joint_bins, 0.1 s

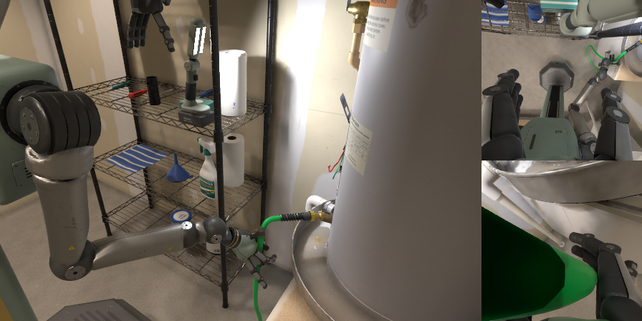R joints -11 -11 27 102 10 -38 105, 483 -463 589, 61 -43 -66, -73 -63 -26, 28, tips 0 -23 145, 23 21 146, 0 23 146, -23 103 129. L joints 157 -15 -134 65 -76 83 -118, 483 -46 1213, 0 0 -100, 0 -100 0, 126, tips 0 76 145, 23 -74 147, 0 -74 147, -23 -74 147. Torso joints 624. Camera -194 -815 1355, 73 49 -48, 55 -83 0

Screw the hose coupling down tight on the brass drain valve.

128 128 128 128 128 128 128 39 128 129 128 128 127 128 128 127 128 128 128 128 128 128 128 128 128 128 128 255 128 128 128 128 128 128 128 128 128 128 128 128 128
